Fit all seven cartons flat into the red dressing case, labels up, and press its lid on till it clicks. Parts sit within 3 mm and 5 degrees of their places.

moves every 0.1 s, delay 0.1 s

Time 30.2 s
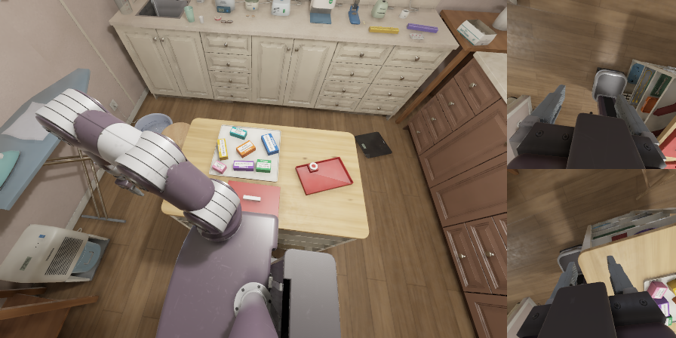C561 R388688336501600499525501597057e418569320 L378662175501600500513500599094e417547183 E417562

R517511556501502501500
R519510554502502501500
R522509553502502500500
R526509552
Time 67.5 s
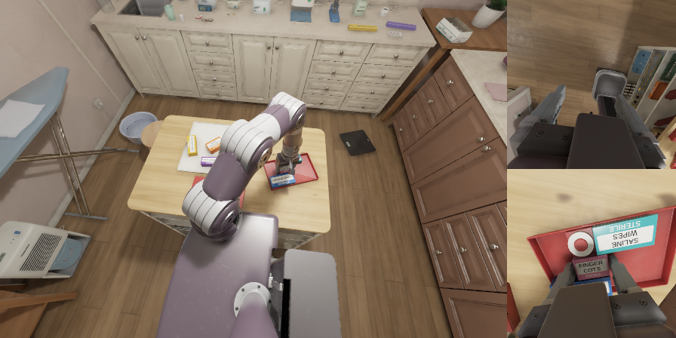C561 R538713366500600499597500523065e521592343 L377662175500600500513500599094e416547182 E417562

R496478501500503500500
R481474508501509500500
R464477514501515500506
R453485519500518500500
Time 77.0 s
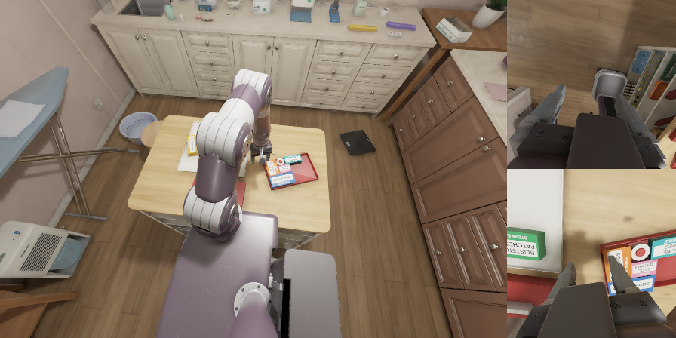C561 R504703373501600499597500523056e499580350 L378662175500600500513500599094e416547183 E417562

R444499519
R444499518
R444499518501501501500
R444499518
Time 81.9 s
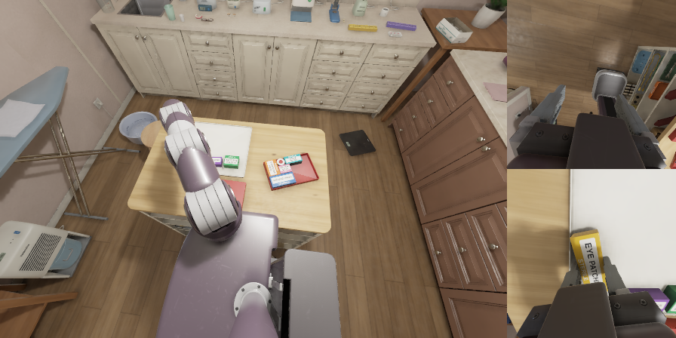C561 R417713403500600500598500518043e442610356 L378662175501600500513500599094e417547182 E417562

R518461492500509500500
R533469488500514500500
R547483483499517500500
R554493481499519500500
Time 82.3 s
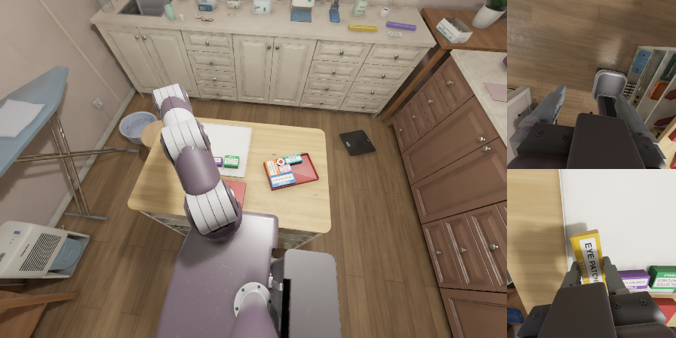C561 R425699400500600500600500507043e446592355 L378662175501600500513500599094e417547182 E417562

R555497480500519500500
R555499480500519500500
R555499480499519499500
R555499480499518499500
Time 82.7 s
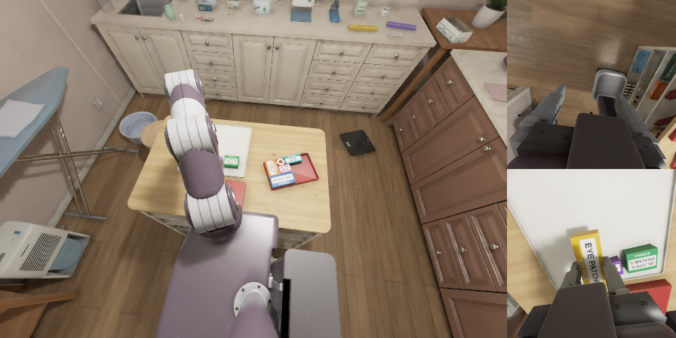C561 R446698392499600500598501480043e458582354 L378662175501600500513500599094e416547182 E417562

R555499479500518499500
R556499480500519499500
R556499480500519500500
R556499480500519500500
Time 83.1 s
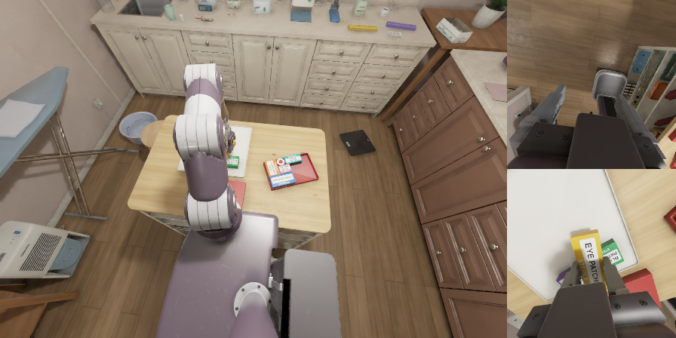C561 R469697384500600500589500454043e472577353 L378662175501600500513500599094e416547182 E417562

R556499480500519499500
R555500479499519499500
R555500480499519499500
R555499479500518499500
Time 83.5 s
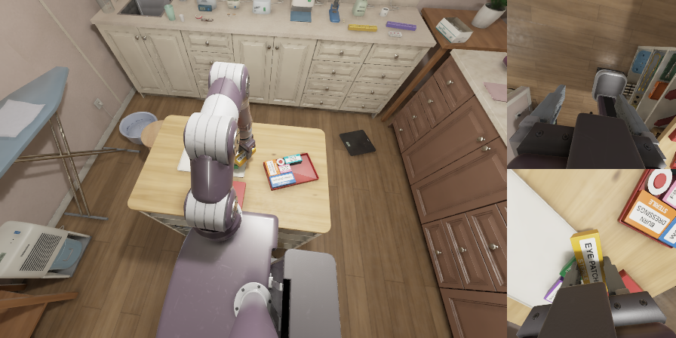C561 R491697377499600500573500432043e488575350 L378662175501600500513500599094e416547182 E417562

R555499479500518499500
R556499480500519499500
R556499480500519499500
R554500480500519499500
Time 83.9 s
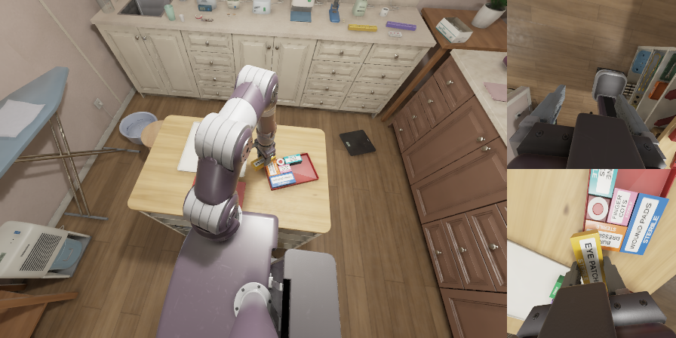C561 R514697369499600500553500415043e504575345 L378662175501600500513500599094e416547182 E417562

R552502480499518500500
R544505484499515500500
R535507487500512499500
R520510492500507499500
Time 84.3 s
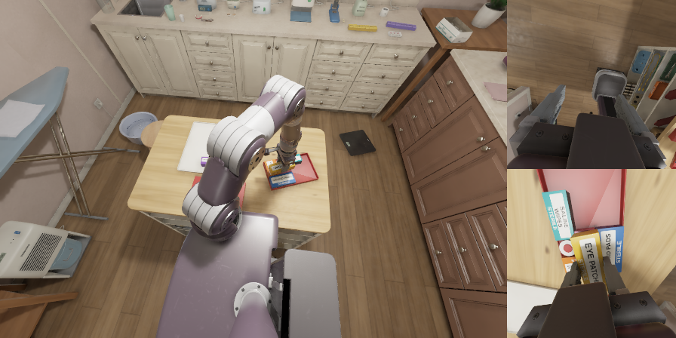C561 R534698361499600500530500405043e517577339 L377662175501600500513500599094e416547183 E417562

R508510497500503499500
R501506499
R500501500
hold
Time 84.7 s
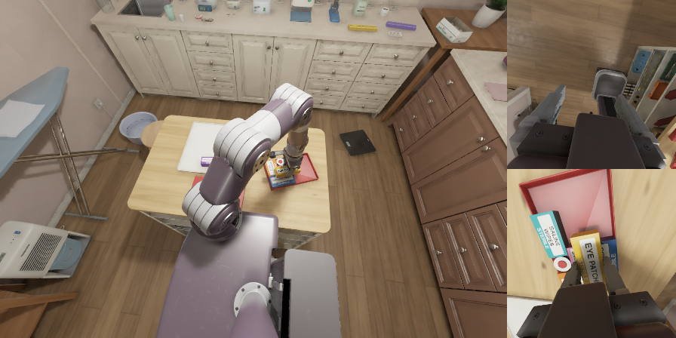C561 R539702359499600500523500403043e521581337 L377662175500600500513500599094e416547182 E417562

hold
hold
hold
R499499500
R498500500
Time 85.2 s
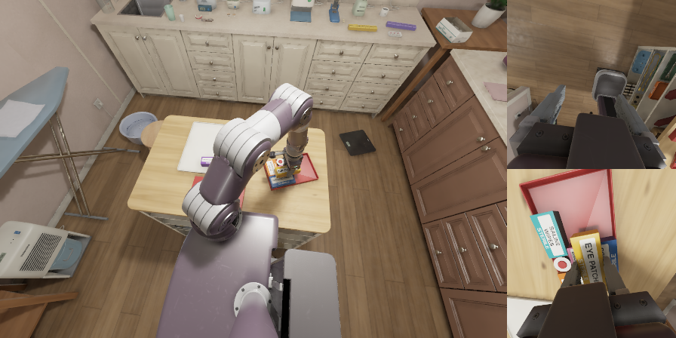C561 R539702360500600500523500403043e521581338 L377662175500600500513500599094e416547183 E417562

hold
hold
hold
B496500500
B484500500
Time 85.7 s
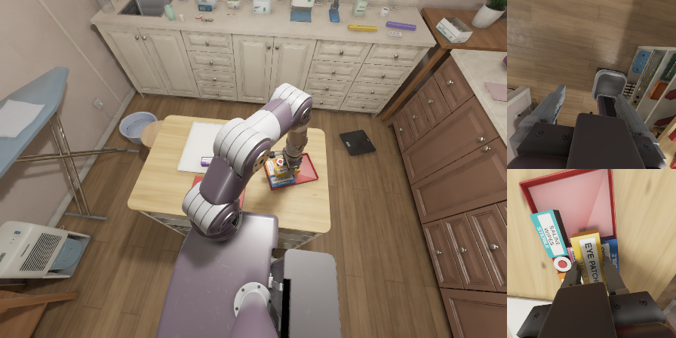C561 R539703360500600500524500403043e521581338 L377662175500600500513500599094e416547183 E417562

B468501501
B456501501
B453501501
R504499499 B458501500
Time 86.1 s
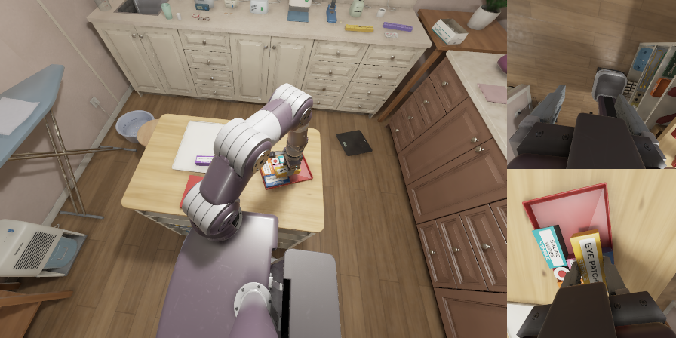C561 R541702359500600500523500403043e524581337 L379662175501600500513500599094e419546182 E417562

B470501500
B486500500
hold
hold
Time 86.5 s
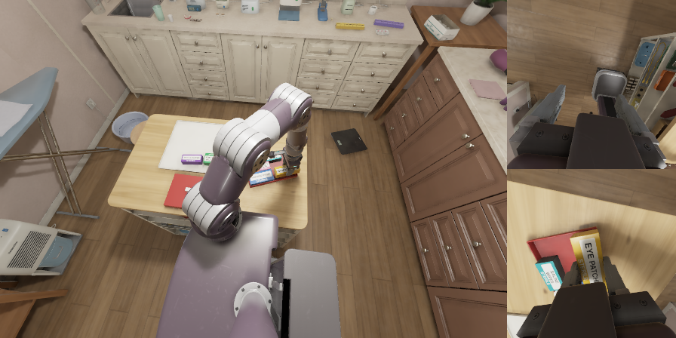C561 R537703360499600500524500403043e517581338 L375661176500600500513500599094e412547183 E417562

hold
hold
hold
hold
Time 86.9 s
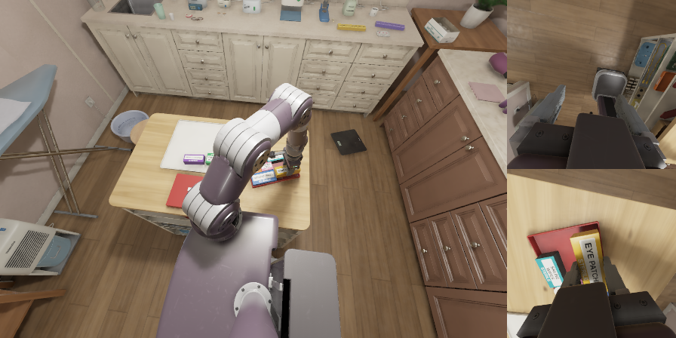C561 R540702360500600500523500403043e522581338 L378662175501600500513500599094e417547182 E417562

hold
hold
hold
hold
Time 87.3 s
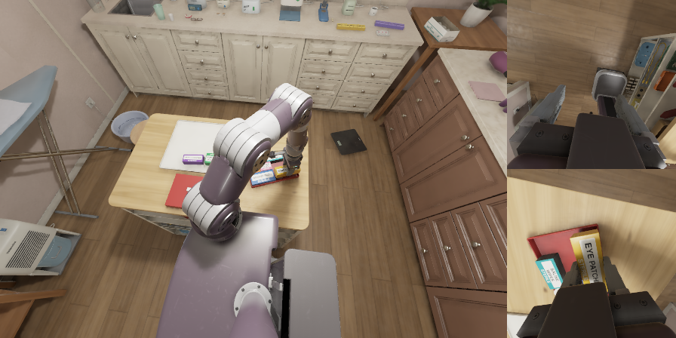C561 R539702360500600500523500403043e521581338 L377662175500600500513500599094e416547182 E417562

hold
hold
hold
hold
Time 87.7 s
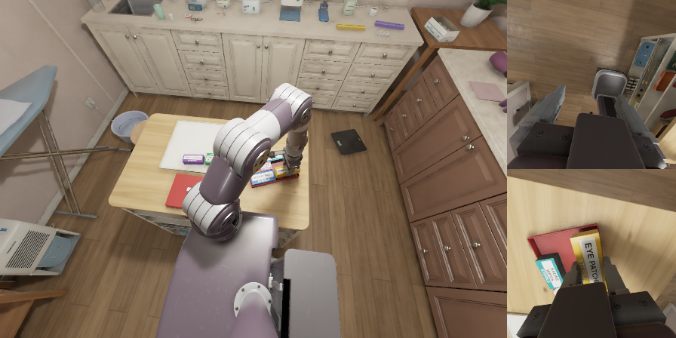C561 R539702360500600500524500403043e521581338 L377662175500600500513500599094e416547183 E417562

R500501499
R501503499
R501505500
R501505500
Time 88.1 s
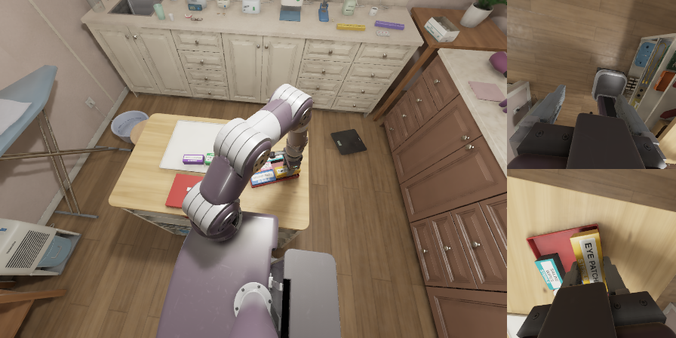C561 R539703360500600500523500403043e521582338 L377662175501600500513500599094e416547183 E417562

R500505500
R500504499501500499500
R500504499
R500505499
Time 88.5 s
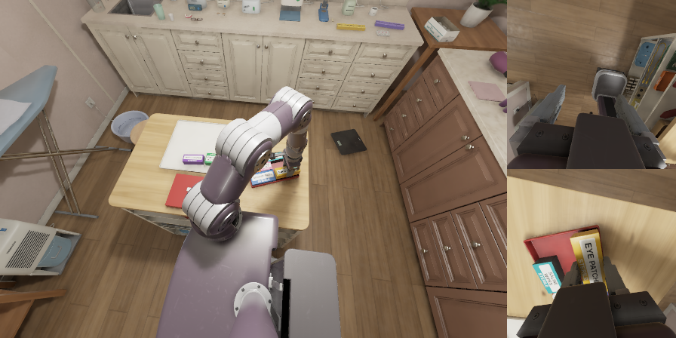C561 R540706360500600500524500403043e521584338 L377662175500600500513500599094e416547182 E417562

R499505499
R499505499
R499505499
R500505499
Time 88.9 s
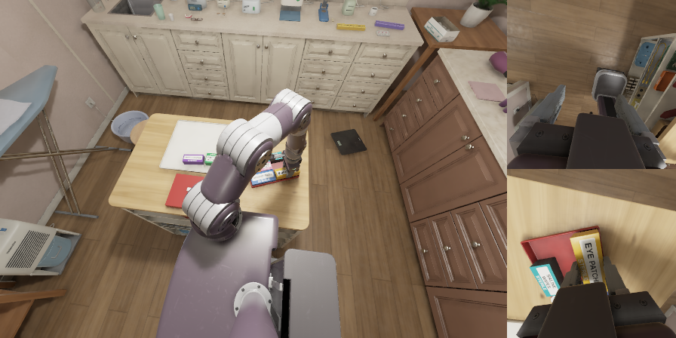C561 R540708360500600500523500403043e522586339 L377662175500600500513500599094e416547183 E417562

R500505500
R500504500
R499505499
R499505499
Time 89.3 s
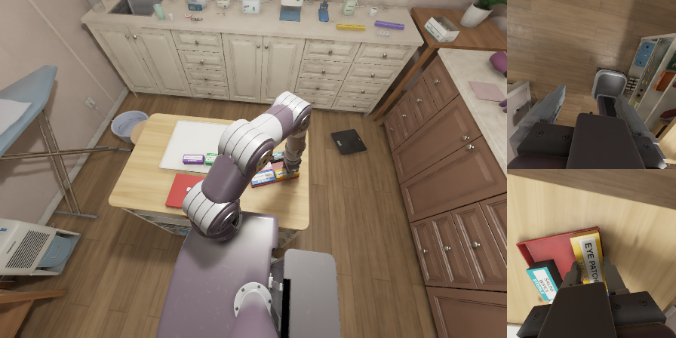C561 R540711360500600500523500403043e522588339 L377662175500600500513500599094e416547183 E417562

R500505499
R501503498
R500502498
R500501498
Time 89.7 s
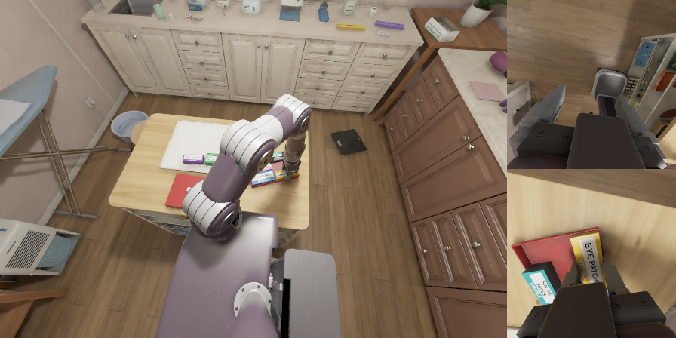C561 R540713359500600500523500403043e523591339 L377662175500600500513500599094e416547182 E417562

R500498499
hold
hold
hold
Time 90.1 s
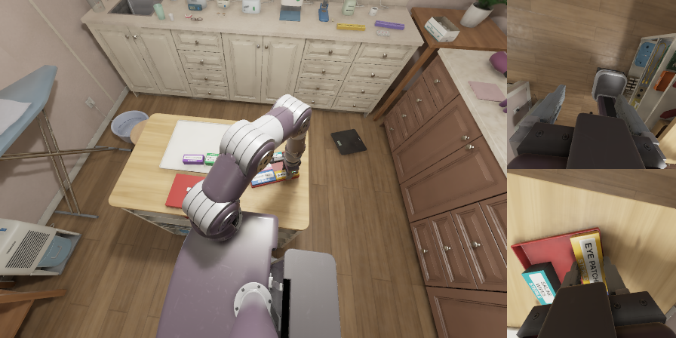C561 R540713359500600500523500403043e523590339 L377662175500600500513500599094e416547182 E417562

hold
hold
R500499498500500500508
hold
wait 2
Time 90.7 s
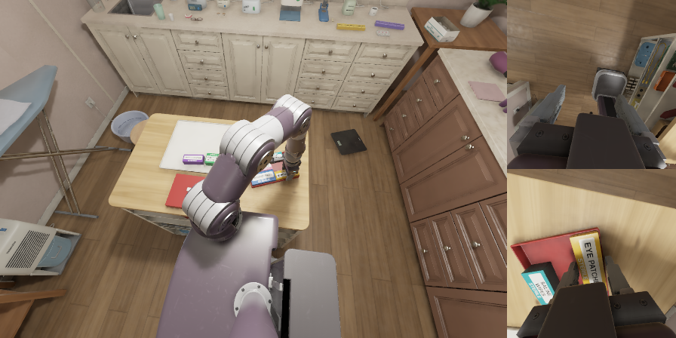C561 R540713359500600500523500403051e523590339 L377662175500600500513500599094e416547183 E417562

hold
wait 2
R499489500
R496479500500501500500
R481475504500503500500
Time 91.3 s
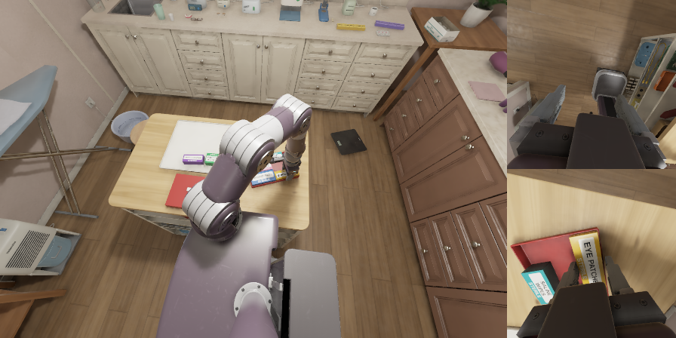C561 R540710359500600501523500403051e522586339 L377661175500600500513500599094e416547182 E417562

R463478508500504500521
R450486511500505500500
R445494512500506501500
R444498513500506501500
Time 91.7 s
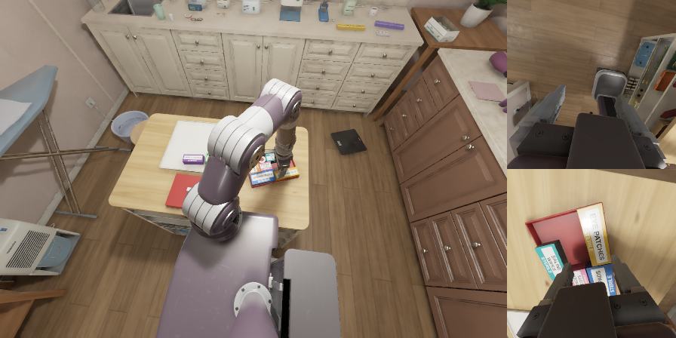C561 R527703362501600500518500402072e513580342 L377662175500600500513500599094e416547183 E417562

R443499512500506501500
R442499512500506501500
R443499512500506501500
R442500512500506501500
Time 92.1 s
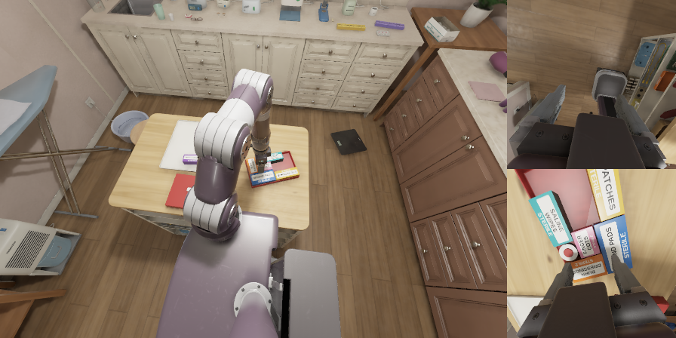C561 R501702368501600500508500400072e492578349 L378662175500600500513500599094e416547182 E417562

R443500512501506501500
R442500512501506502500
R443499512500505502500
R443499512500505501500
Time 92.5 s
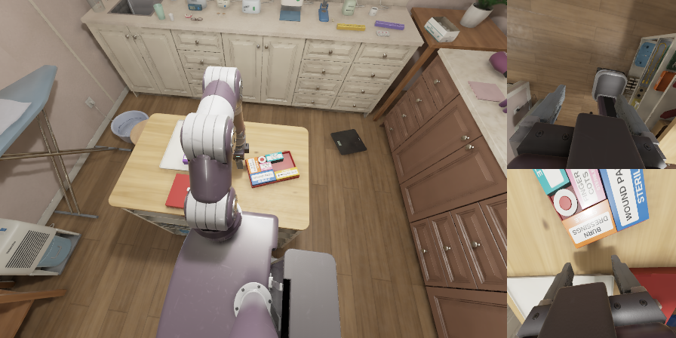C561 R480702373501600500501500400072e479578352 L378662175501600500513500599094e416547182 E417562

R444500512500506501500
R448502511500506501500
R454503509501505501500
R466504506501503501500
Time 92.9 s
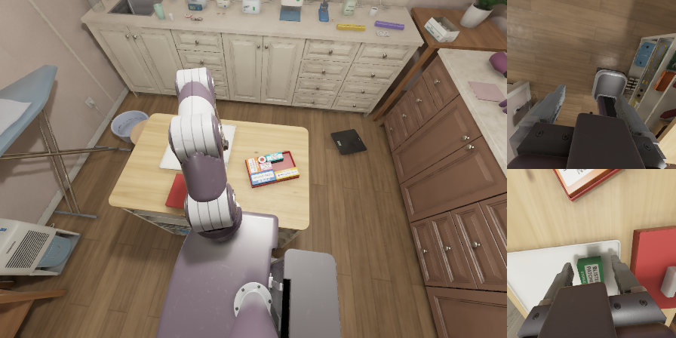C561 R455703378501600500492500400072e460581352 L378662175501600500513500599094e416547182 E417562

R479505504500502502500
R491503502
R498501500
hold
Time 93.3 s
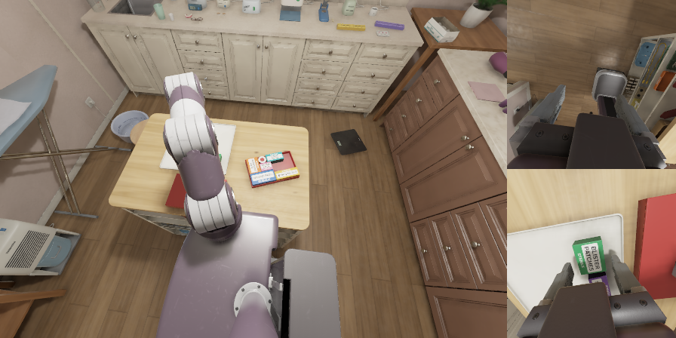C561 R448705380500600500489500401072e457583352 L378662175501600500513500599094e417547182 E417562

hold
R500499499
hold
R501503500500500500496
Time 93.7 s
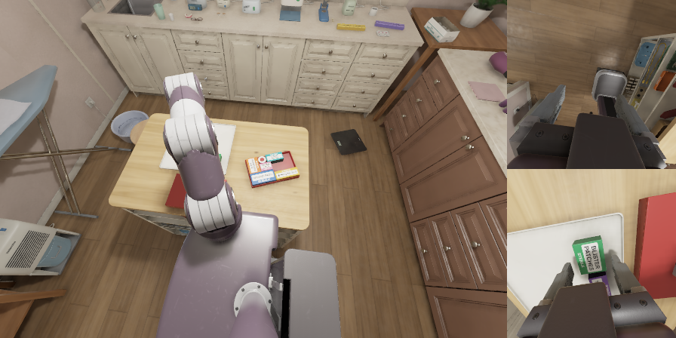C561 R447705380500600500489500401072e456584353 L378662175501600500513500599094e416547182 E417562

R502509500
R502513500
R501512500501500500500
R501509499
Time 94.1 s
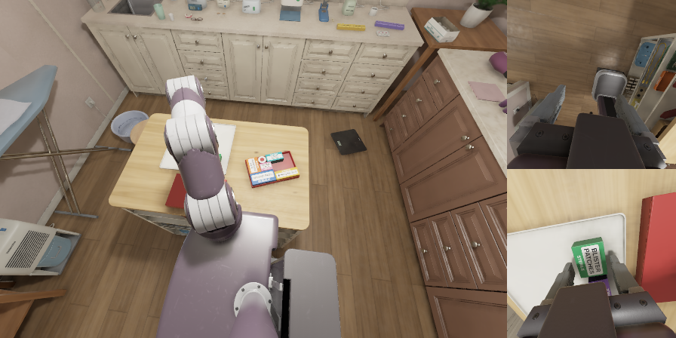C561 R448709380500600500489500401068e456587354 L378662175501600500513500599094e416547182 E417562

R501505499
hold
R501499499
R501499499500500500496
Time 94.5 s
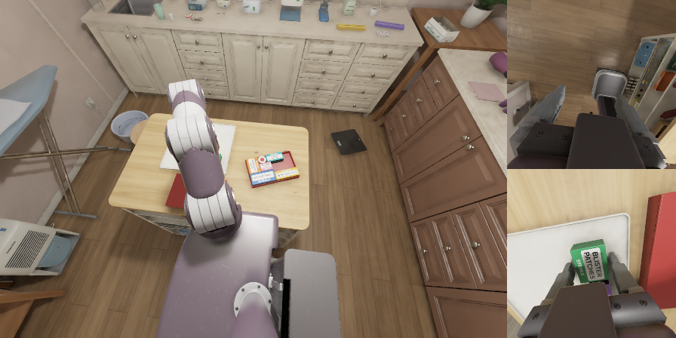C561 R448712380500600500489500401068e456590354 L378662175501600500513500599094e416547182 E417562

hold
R500499499500500500496
hold
R501499499500500500496
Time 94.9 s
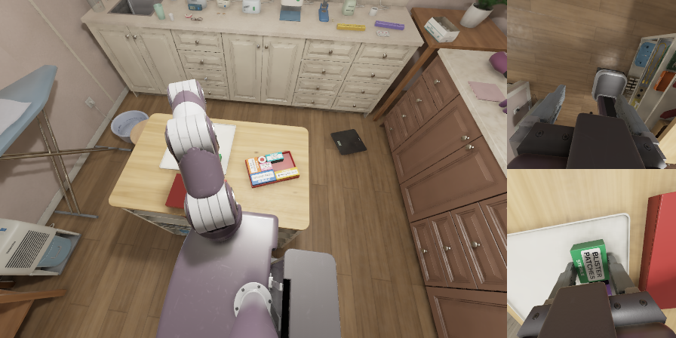C561 R448712380500600500489500401061e456590354 L378662175501600500513500599094e416547182 E417562

hold
R501499499500500500497
hold
R501499499500500500497
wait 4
R502499499
hold
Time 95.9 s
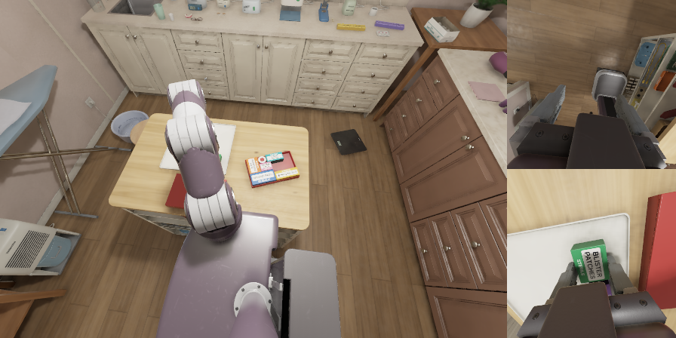C561 R448712380500600500489500401058e456590354 L378662175501600500513500599094e416547182 E417562

hold
hold
R501488498
R503476498
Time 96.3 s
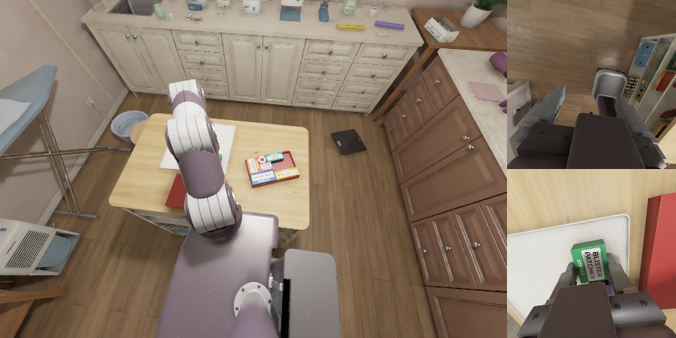C561 R448710380500600500489500401058e456588354 L378662175501600500513500599094e416547182 E417562

R511466498500498500500
R522463496500496500500
R539471495500495500500
R552484494500495500500
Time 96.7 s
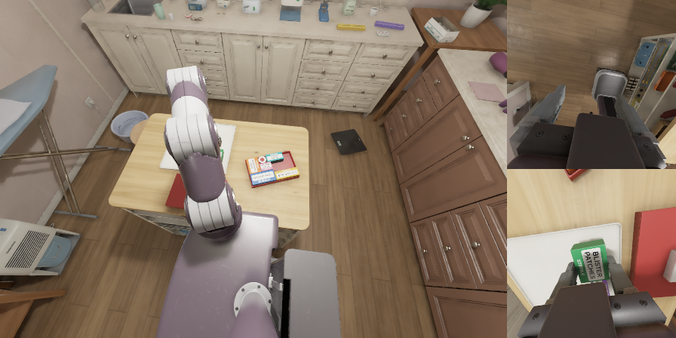C561 R454698379500600501493501400058e460578351 L378662175501600500513500599094e416547182 E417562

R559494493500494500500
R560498493500493499500
R560500492500493499500
R560500493500494499500
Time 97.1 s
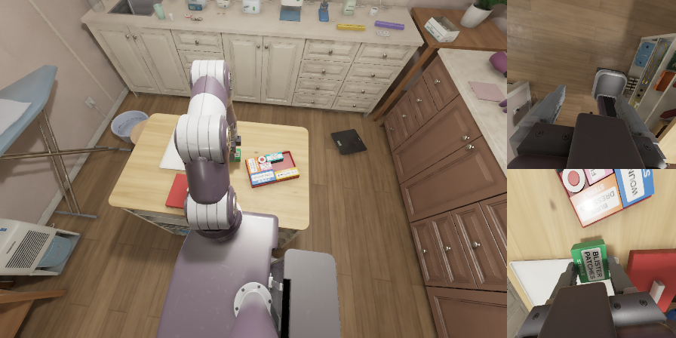C561 R480696376499600501503501400058e480573350 L378662175501600500513500599094e416547182 E417562

R560499492500494499500
R561499492500494499500
R561500492500494499500
R560500492500494499500
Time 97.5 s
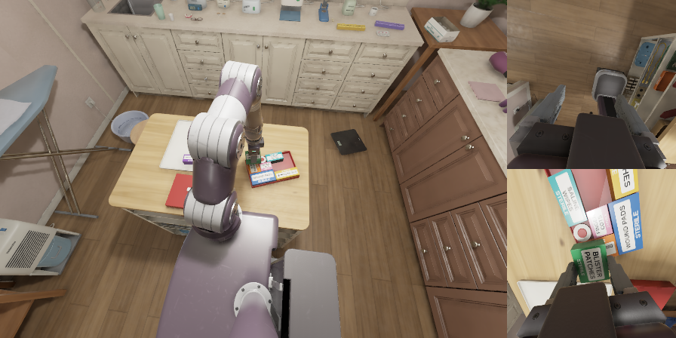C561 R504696374499600501512501401058e497574347 L378662175501600500513500599094e416547182 E417562

R559501492499493498500
R556503493499493498500
R547508494500495499500
R536512495500496499500
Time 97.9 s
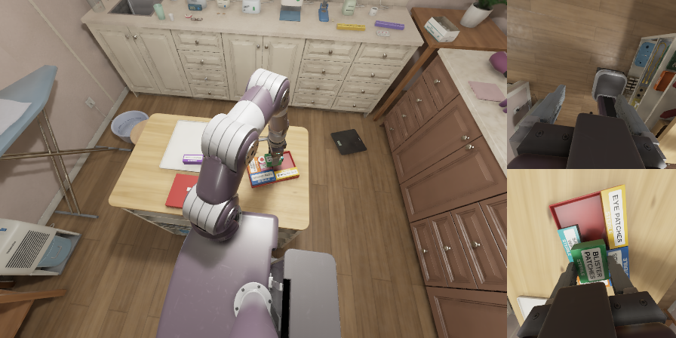C561 R526698371499600500521500402058e511578344 L377662175501600500513500599094e416547182 E417562

R521513497
R508512498
R501508499
hold
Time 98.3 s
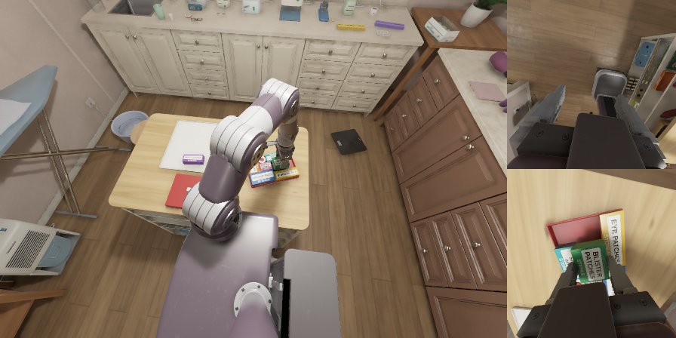C561 R532702371500600500523500403058e514582344 L377661175500600500513500599094e416547182 E417562

hold
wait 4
R499499499
hold
R499499499
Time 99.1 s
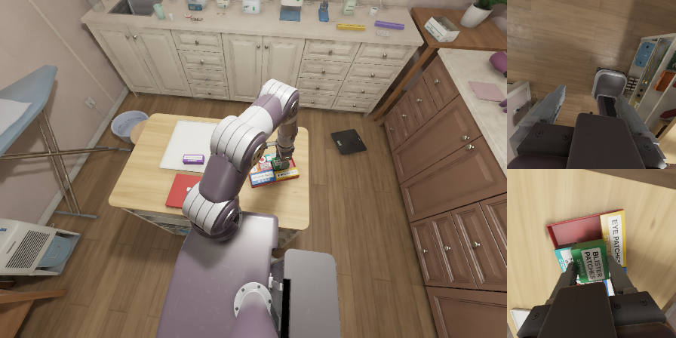C561 R532703371500600500523500403058e514583344 L377662175501600500513500599094e416547182 E417562

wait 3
R499500500500499500500
R498502500
R498503499
R499504499
